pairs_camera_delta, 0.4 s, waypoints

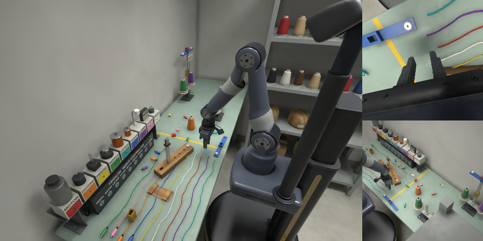R 146 137 1126, 2 82 57, -47 51 -72, 31. Base. Camera 830, -2 -82 -57

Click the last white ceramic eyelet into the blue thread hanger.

position x=-89 y=-20 z=+13 rotation rx=+0.4 ry=+25.5 rz=+17.7
